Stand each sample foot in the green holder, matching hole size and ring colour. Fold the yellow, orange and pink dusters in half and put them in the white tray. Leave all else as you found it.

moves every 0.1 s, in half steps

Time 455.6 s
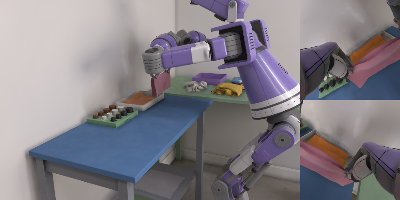C515 R522574667500600500410500545000t516532624i519546624m506545563r490543556e604542700 L505573626500600500590500456000t516455622i516440624m507455562r490456555e503541545

hold
hold
hold
hold
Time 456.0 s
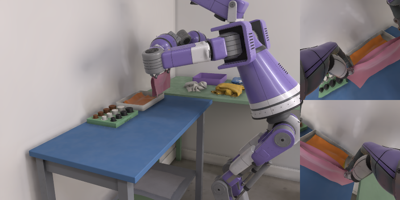C515 R522574667500600500410500545000t516532624i519546624m506545563r490543556e604542700 L505573626500600500590500456000t516455622i516440624m507455562r490456555e503541545

hold
hold
hold
hold
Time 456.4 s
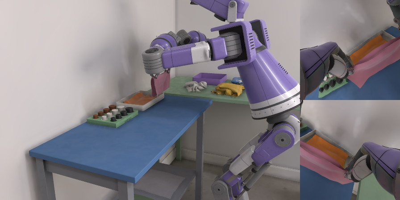C515 R522574667500600500410500545000t516532624i519546624m506545563r490543556e604542700 L505573626500600500590500456000t516455622i516440624m507455562r490456555e503541545

hold
hold
hold
R494500501 L494502501
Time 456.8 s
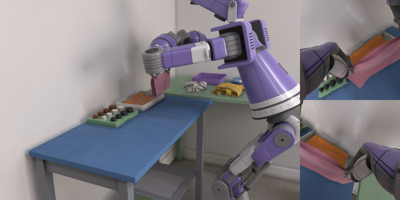C515 R522574667500600500410500545000t516532624i519546624m506545563r490543556e604542700 L505573626500600500590500456000t516455622i516440624m507455562r490456555e503541545

R486500504 L486502504
R480502505 L480502505
R478504506 L477502505
R475504508 L475504506
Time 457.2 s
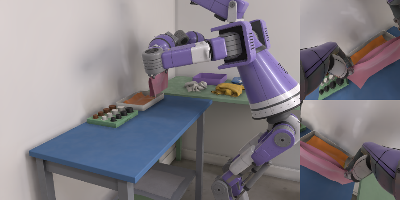C515 R519574668501600500410501545000t516532624i519546624m506545563r490543556e602543699 L502574627500600500590500456000t516455622i516440624m507455562r490456555e503541545

R472502508 L472504508
R470502509 L470504509
R469504507 L468504510
R468506510 L468504510
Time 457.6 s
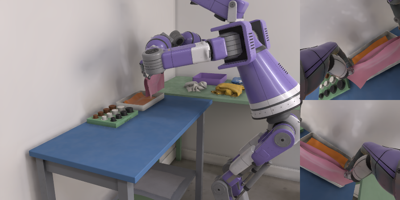C515 R512575670501600500411501545000t516532624i519546624m506545563r490543556e598543698 L495575629500600500590500456000t516455622i516440624m507455562r490456555e503541545

R468506510 L468506510e499494503
R470508511 L470508509
R470510509 L471510510
R475512508 L476514510
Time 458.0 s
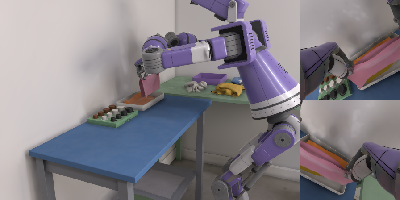C515 R506577672501600500410501545000t516532624i519546624m506545563r490543556e593544695 L489576631500600500590500456000t516455622i516440624m507455562r490456555e503541545

R479516508 L477516509
R487520506 L485518507
R493522504 L492522502
R497520502 L498520501
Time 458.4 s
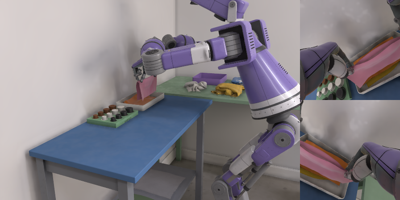C515 R502581674501600500410501545000t516532624i519546624m506545563r490543556e592545694 L485580632500600500590500456000t516455622i516440624m507455562r490456555e503543546

R498516501 L500518500
R500510500 L500510500
hold
hold
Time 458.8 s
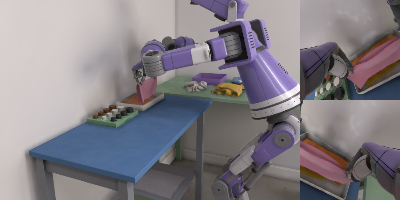C515 R502583674500600500410500545000t515532624i519546624m506545563r490543556e592547694 L485583632500600500590500456000t516455622i516440624m507455562r490456555e503544546

hold
hold
hold
hold
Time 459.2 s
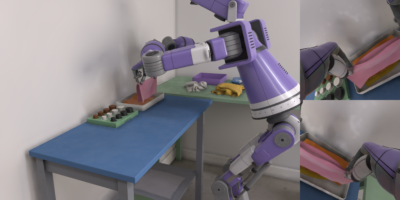C515 R502583674500600500410500545000t516532624i519546624m506545563r490543556e592547694 L485583632500600500590500456000t516455622i516440624m507455562r490456555e503544546

hold
R500504500 L500506500
R500510500 L500512500
R500516500e503500501 L502516499
R500516500 L502516499
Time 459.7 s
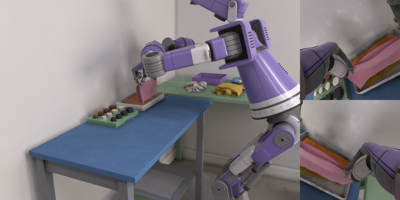C515 R502585674500600500410500545000t515532624i519546624m506545563r490543556e593547694 L485585632500600500590500456000t516455622i516440624m507455562r490456555e503545546

R500514500 L500516500
R500518500 L498518501
R498518501 L497518502
R494518501 L497520502
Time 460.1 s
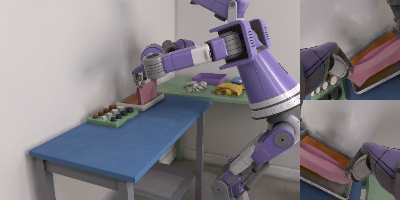C515 R502589674500600500411500545000t515532624i519546624m506545563r490543556e593548694 L485588632500600500590500456000t516455622i516440624m507455562r490456555e504547546

R490518503 L493518504
R490518503 L489518505
R488516507 L487516506
R486514508 L485516507
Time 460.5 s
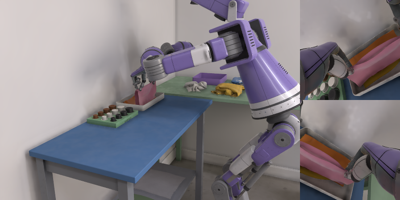C515 R500592675500600500410500544000t515532624i519546624m506545563r490543556e592550692 L483592633500600500590500456000t516455622i516440624m507455562r490456555e504549546

R485514509 L484516508
R484516508 L484516508
R484516508 L485514509e499498510
R484516508 L485516509
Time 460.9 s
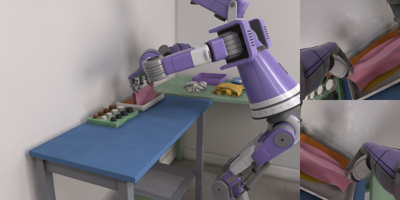C515 R496596676501600500410501545000t515532624i519546624m506545563r490543556e590551691 L479596635500600500590500456000t516455622i516440624m507455562r490456555e505549548

R484514508 L483516510
R482514509 L482516509
R483516510 L482516509
R485516509 L484516508
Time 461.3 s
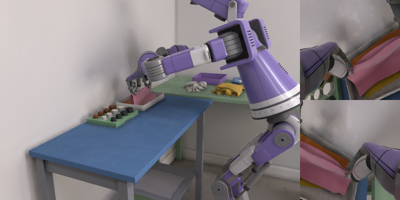C515 R493599678501600500410501545000t515532624i519546624m506545563r490543556e587552689 L476599637500600500590500456000t516455622i516440624m507455562r490456555e505550550

R484516508 L484514508
R484514508 L484514508
R484514508 L482514509
R482514509 L482514509
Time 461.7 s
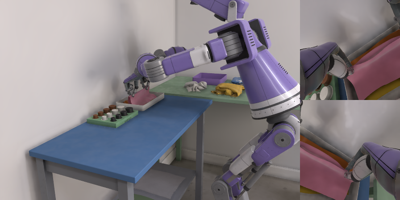C515 R489602680501600500410501545000t515532624i519546624m506545563r490543556e585553687 L472602639500600500590500456000t516455622i516440624m507455562r490456555e506551553

R483512510 L485512509
R485510509 L485510509
R484510508 L484508508
R484508508 L484508508
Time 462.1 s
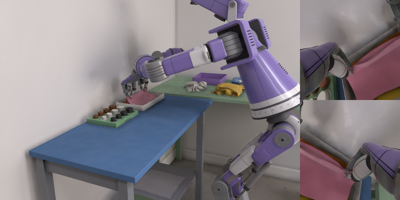C515 R486605682501600500410501545000t515532624i519546624m506545563r490543556e582554684 L469605641500600500590500456000t516455622i516440624m507455562r490456555e506552555

R484508508 L484508508
R484506508 L485506509
R486506508 L486506508
R487506506e489492493 L487506506
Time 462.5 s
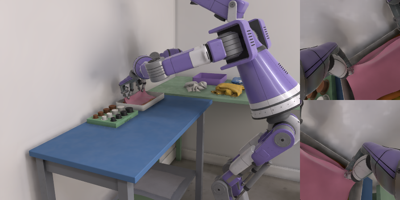C515 R482606683501600500410501545000t515532624i519546624m506545563r490543556e579554682 L465606642500600500590500456000t516455622i516440624m507455562r490456555e507553558

R488506507 L487506506
R490504506 L490504506
R494502501
L498500501
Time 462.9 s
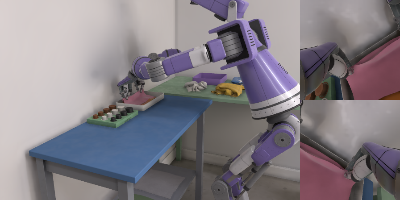C515 R480607684500600500410500544000t515532624i519546624m506545563r490543556e577553680 L463607643500600500590500456000t516455622i516440624m507455562r490456555e507553560

hold
hold
R501502502 L500502500
Rt501511497i500493497m500499503r500499502 Lt500498499i501506499m500500502r500501502
R500502500t500503499i498507500m500498507r500499505 L500502500t500508501i500500501m500501507r500501505
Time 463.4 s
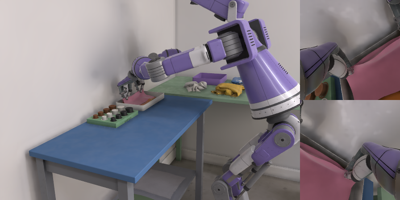C515 R480607685500600500410500545000t515532624i519547624m506545563r490543556e577553680 L463607643500600500590500456000t516456622i516440624m507455563r490457556e507553560

R498502501t499497500i496519502m500499507r500500507 L500502500t499515502i499496501m500500507r500504508
Rt500495500i496518500m500500506r500500507 Lt499515502i499494501m500501509r500502508
R500500500m500500506r500499505 L500500500t499509501
R500496500t500498500i499504500m500499503r500498504 L500496500t500503500r500500503
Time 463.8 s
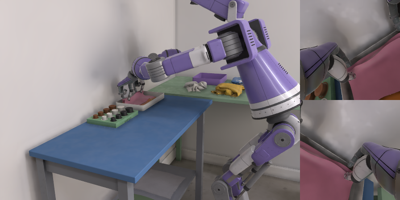C515 R480607685500600500410500545010t515529624i515564625m507544572r490542564e577553680 L463608643500600500590500456010t515471624i515435625m507457573r490460565e507553560

R500494500m500500502
R500494500 L500494500
R500494500i500499500 L500494500
R502492499 L500490500
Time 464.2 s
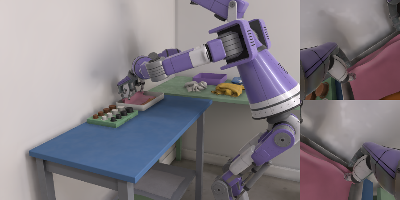C515 R480606685500600500410500545010t515529624i515565626m507543574r490540566e577552680 L463606643500600500590500456010t515471624i515435625m507457574r490460566e507552560

R502488499 L502488499
R502486499 L503486498
R502482499 L503484498
R503480498 L502480499e493484497
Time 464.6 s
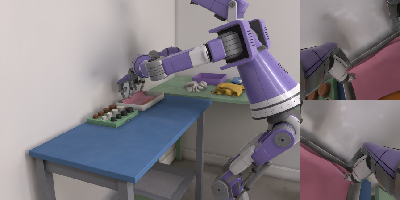C515 R480603684500600500410500545010t515529624i515565625m507543574r490540566e577551681 L464603643500600500590500456010t515471624i515435625m507457574r490460566e507551559

R505478497 L503478498
R505476497 L505476497
R505476497 L505476497
R505480497 L505480497
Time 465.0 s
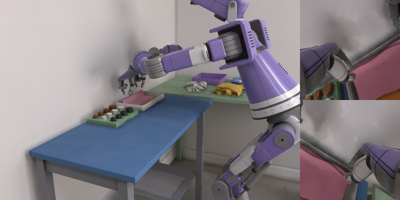C515 R481598684500600500411500545010t515529624i515565625m507543574r490540566e578550683 L464598643500600500590500456010t515471624i515435625m507457574r490460566e505548558

R505484497 L505484497
L503490498
hold
hold
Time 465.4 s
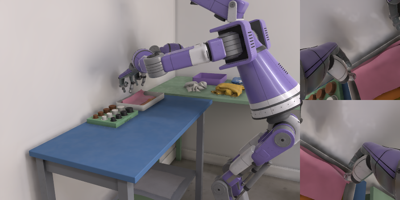C515 R482596683500600500411500545010t515529624i515565625m507543574r490540566e579549684 L465596642500600500590500456010t515471624i515435625m507457574r490460566e505548557

R500500500
Rt500502500i500497500 Lt500504500i500497500
R502500503t500504500i500495500 L504498500t500509500i500492500
R503502505i500495500 L508494498t500514500i500487500
R503504505t500504500i501495500 L512492493t500513500i500488500
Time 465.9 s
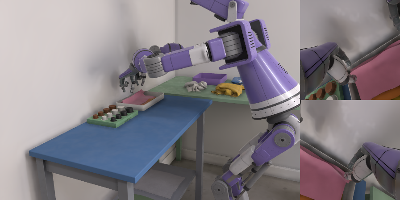C515 R482596684500600500410500545005t515532624i515561626m507543574r490540566e579549684 L466596642500600500590500456022t515479624i515427625m507457574r490460566e505548557

R504504507t500503500i501495500 L514488489t500508500
R506506510t500503500 L519486489
R507506512t500503500 L523484488
R507506512t500500501 L526482484
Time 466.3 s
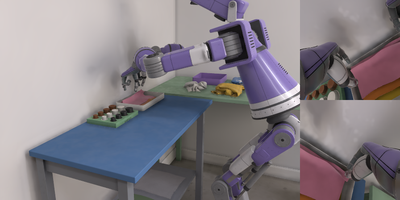C515 R484597686500600500410500545000t515536624i516556626m507543574r490540566e580550685 L470593640500600500590500456033t515487624i515420625m507457574r490460566e504547553

R506506510t500504499i500494498r500500499 L529480482
R506510510t500501500i500499500 L531482481
R506512513t500504499i500497499 L534484482
R504514511t501507498i501495498m500500498r500500498 L537486480e496490479
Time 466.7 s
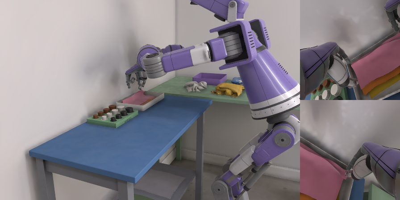C515 R485599688500600500410500545000t515538624i516553625m507543574r490540566e582551686 L477589636500600501590500456033t515487624i515420625m507457574r490460566e504546549

R503516505t500501500i500502500m499500500r500500501 L539486479
R501520502t500499501m500500501r500500501 L539488479
R500520500i499503501 L536490478
R500518500 L535492481
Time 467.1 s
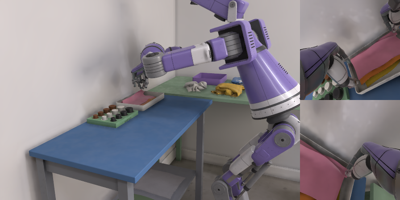C515 R485603689500600500410500545000t515538624i516555625m506543574r490540566e582552685 L485586631500600501590501456033t515487624i515420625m507457574r490460566e503545544

R500516500 L534492482
R500514500 L530492484
R500514500 L527492483
R500514500 L524494486
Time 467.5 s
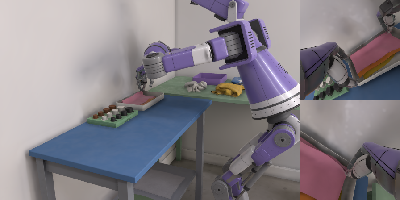C515 R485606689500600500410500545000t515538625i516555625m507543574r490540566e582554685 L491584628500600501590500456033t515487624i515420625m507457574r490460566e504546541

R500512500 L519496489
R500508500 L516496492
R500506500e501496502 L511498496
L506498499
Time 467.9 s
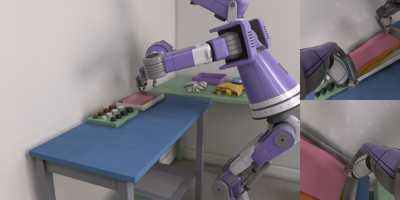C515 R485609689500600500410500545000t515538625i516555625m507543574r490540566e582554684 L495584625500600500590500456033t515487624i515420625m507457574r490460566e504546540

L502500499
hold
L500500500
hold
R500496500
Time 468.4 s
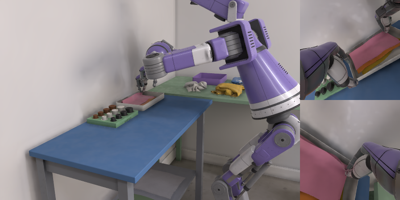C515 R485608689500600500410500545000t515538625i516555625m507543574r490540566e582554685 L496583625500600500590500456033t515487624i515420625m507457574r490460566e504546540

R500492500
R500484500
R500480500
R500474500
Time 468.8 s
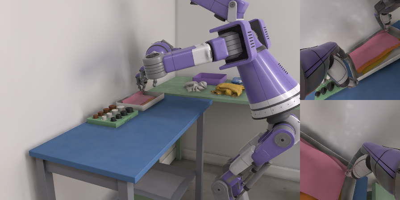C515 R485605689500600500411500545000t515538625i516555625m507543574r490540566e582553685 L496583625500600500590500456033t515487624i515420625m507457574r490460566e504546540

R500472500
R503470498
R508470498
R511474496
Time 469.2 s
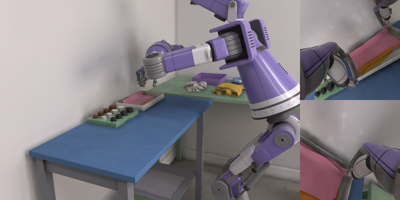C515 R486599689500600500410500545000t515538625i516555625m507543574r490540566e583550687 L496583625500600500590500456033t515487624i515420625m507457574r490460566e504546540

R513476494
R514480492
R514482492
R510488494
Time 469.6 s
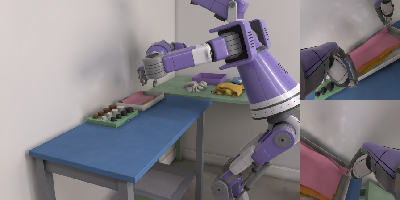C515 R489595687500600500410500545000t515538625i516555625m507543574r490540566e585549689 L496583625500600500590500456033t515487624i515420625m507457574r490460566e504546540

R508492498
hold
hold
hold
R507496496t500494500i500505500 L502500499t500505500i500495500
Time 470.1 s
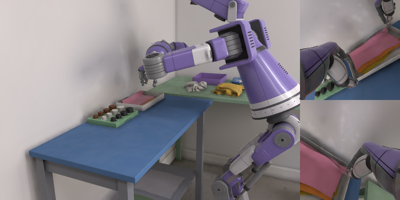C515 R490594687500600500411500545000t515538625i516555625m507543574r490540566e586549690 L496583625500600500590500456033t515487624i515420625m507457574r490460566e504546540

R515494493t500489500i499511500 L504500495t500511500i500489500e499492498
R520492495t500484500i499516500 L508500493t500516500i500485500
R522492494t500482500i499518500 L509500492t500517500i500483500
R525490492t500482500i500518500e520492514 L508502490t500516498i500485498
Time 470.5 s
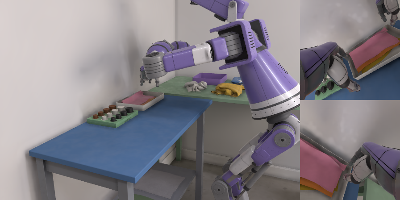C515 R494592686500600500410500545019t515523625i515571625m507544574r490540566e589549692 L497583624500600500590500456057t515503625i515403625m507457574r490460566e503545539

R529490490t500482500i500518500 L508502490
R530488489t500482500i500518500 L510502489
R535488488t500481500i500518500 L512502488
R537486487t500482498i500515499 L513500487
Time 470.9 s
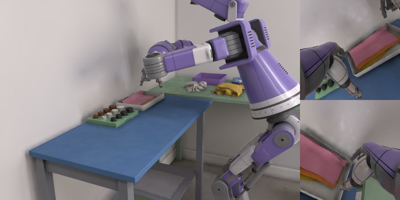C515 R501590683500600500411500545054t515500625i515595626m507544574r490540566e595548695 L499584622500600500590500456072t514512622i515395623m507457574r490460566e504545537

R540486485t500488498i500510498 L513500487
R543488486 L513502487
R543490486 L513502487
R543492486 L515502486
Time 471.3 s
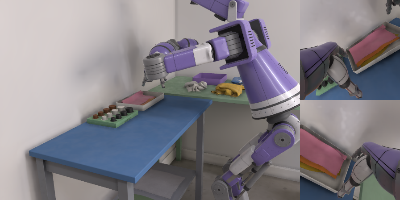C515 R510587680500600500411500545071t515488623i515604624m507544574r490540566e601548698 L502584619500600500590500456072t514512622i515394623m507457574r490460566e504546535

R545494485e532492514 L515500486
R545496485 L515500486
R545496485 L512502486
R545498485 L513502487
